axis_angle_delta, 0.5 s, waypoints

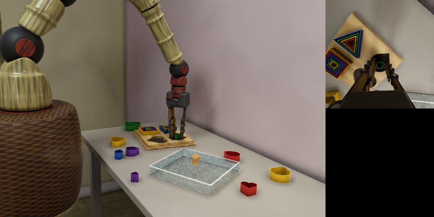R 636 13 47, 0 0 -100, 54 -84 0, 29. Base. Camera -90 -1054 446, 51 83 -22, 86 -52 2

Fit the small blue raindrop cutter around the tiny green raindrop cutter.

position: -0.3 -0.1 1.4; rotation: 0.97 0.25 -0.01 0.5; gripper: 4.4
base: 0.0 0.0 0.0
